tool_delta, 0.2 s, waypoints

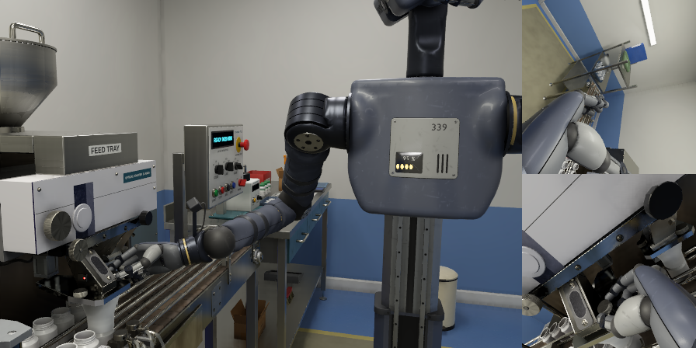R -293 313 872, -60 28 -75, -77 2 63, 9, tips 14 31 125, 15 67 126, 6 44 74, -10 40 66, -22 39 59. L 217 -221 627, -99 -13 -2, 3 -42 91, 96, tips 15 12 123, 21 -106 124, 4 -106 125, -13 -107 122, -28 -104 102. Camera 1380, 0 12 99, 100 0 0

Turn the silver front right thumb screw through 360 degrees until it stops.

R499505504561499482491t503522492i503478493m500500498r500500498l501500498 L500500502
